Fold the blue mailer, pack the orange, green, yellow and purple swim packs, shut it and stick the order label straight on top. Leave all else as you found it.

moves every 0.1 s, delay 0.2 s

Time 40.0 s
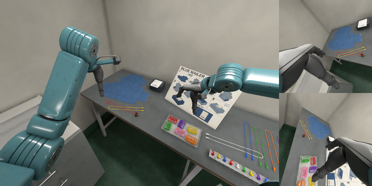C538 R560595348500600500466500594096t515488623i521606624m504606625e628539283 L462571349500600500534500406096t515512623i521394624m504394625e442570280 E480539

hold
B503500498
B510501494
B520502488
B531504483
B540504478
B548505473
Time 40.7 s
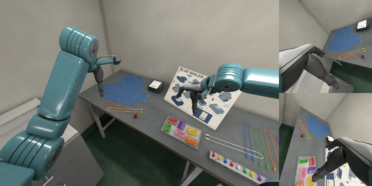C538 R560595348500600500466500594096t515488623i521606624m504606625e628539283 L462570349500600500534500406096t515512623i521394624m504394625e442570278 E480539

B554505468
B560505465
B564506463
B566506462
B566506462
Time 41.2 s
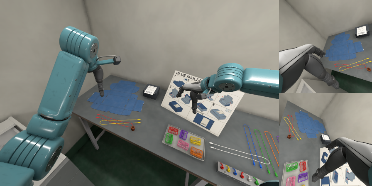C538 R560595348500600500466500594096t515488623i521606624m504606625e629539282 L462570349500600500534500406096t515512623i521394624m504394625e443570276 E480539

B565505463
B562505464
B558505466
B553505469
B546505473
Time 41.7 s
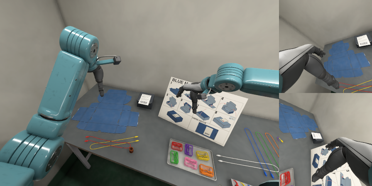C539 R560595348500600500466500594096t515488623i521606624m504606625e629539281 L462571349500600500534500406096t515512623i521394624m504394625e443570276 E480539

B538504478
B529503483
B519502489
B509501495
hold
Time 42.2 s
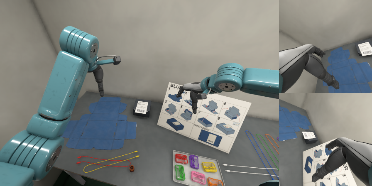C539 R560595348500600500466500594096t515488623i521606624m504606625e628539282 L462571349500600500534500406096t515512623i521394624m504394625e442570278 E480539

hold
hold
hold
hold
E512497
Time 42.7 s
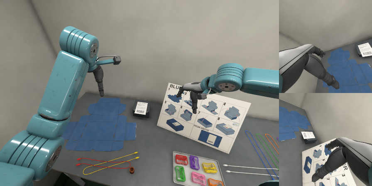C538 R560595348500600500466500594096t515488623i521606624m504606625e628539283 L462570349500600500534500406096t515512623i521394624m504394625e442570280 E480539

E538490
E569482
E590476
E592475
E572481
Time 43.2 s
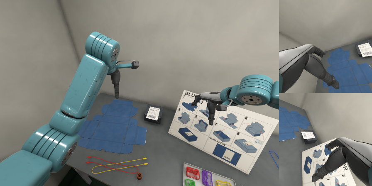C536 R581596336500600500483500599096t515488623i521606624m504606625e636540259 L484572354500600500517500401096t515512623i521394624m504394625e452571290 E490536

hold
hold
hold
hold
hold
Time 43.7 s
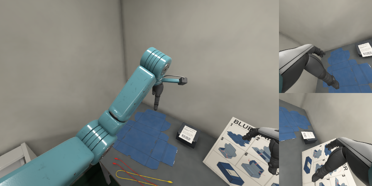C531 R609598307500600500513500599096t515488623i521606624m504606625e639542218 L523573354500600500487500401096t515512623i521394624m504394625e473573302 E508531

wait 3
L500498502502503501500
L500496505505507502500e490497505
L500493508507512503500e482494509
L499492510509516504500e475492512
L499493510511521505500e468490514
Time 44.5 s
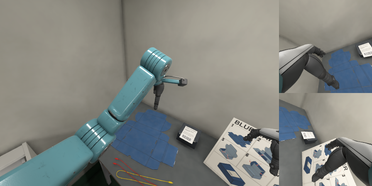C531 R609598307500600500514500599096t515488623i521606624m504606625e639542217 L523572356498600505480504402096t515512623i521394624m504394625e471573303 E508531

L497496508511524507500e460487514
L494502505510527508500e454483513
L489509502507528509500e449480511
L482516498503528508500e445479507
L475522494499526507500e441478502
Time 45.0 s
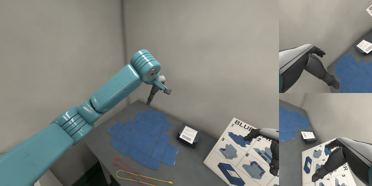C531 R609598307500600500514500599096t515488623i521606624m504606625e639542217 L521571360492596525441516421096t515512623i521394624m504394625e454566310 E508531

L469525490496523505500e442476497
L464527487492520502500e443477492
L462526484490515499500e446479487
L461523484488510496500e451481484
L464518484488506493500e455484481
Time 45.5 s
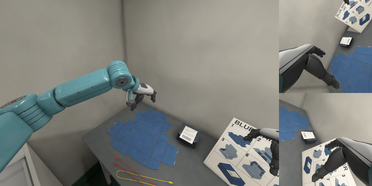C531 R609598307500600500514500599096t515488623i521606624m504606625e639542217 L506583356494597524413506452096t515512623i521394624m504394625e425554310 E508531

L468513486489503492500e462488481
L474509488491501493500e472491484
L480506491494500494500e478493486
L487504494496499496500e485495490
L494501498497499498500
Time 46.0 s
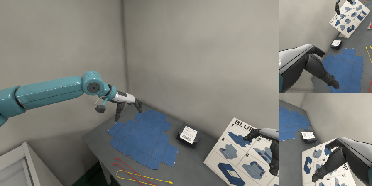C531 R609598307500600500514500599096t515488623i521606624m504606625e639541217 L491590348506600507410509457096t515512623i521394624m504394625e404547301 E508531

hold
L500500500
hold
hold
hold
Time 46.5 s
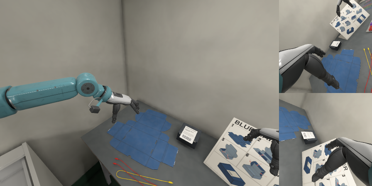C531 R609598307500600500514500599096t515488623i521606624m504606625e638541217 L488591347509599504411510456096t515512623i521394624m504394625e400546299 E508531

R501500501
R503501503501502502500e499508501
R505503505501504504500e501514499
R506505508502505505500e501519501
R507508511502506507500e500525503 Le501500500
R506511515502507509500e498531507
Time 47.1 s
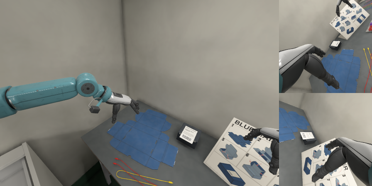C531 R610598308497600501516500599096t515488623i521606624m504606625e639544217 L488591347509599504411510456096t515512623i521394624m504394625e400546299 E508531

R503513520502506510500e497535510
R496515525502505511500e494538519
R488517530501504512500e491540525
R479516535500502512500e487538534
R468515540500500512500e483535542
